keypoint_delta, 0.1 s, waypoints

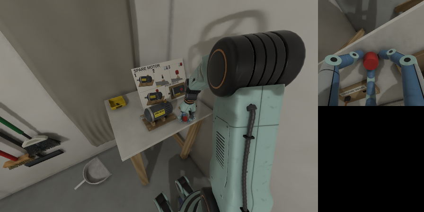R 174 543 460, 1 100 -1, -86 1 50, 37, tips 0 -26 147, 23 14 147, -24 13 147. Base. Head -32 43. Camera 558, 0 68 73, 100 0 0

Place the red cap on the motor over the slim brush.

R501500499487500507509499495t500507500i495496500m506497500 B500500500 E502500
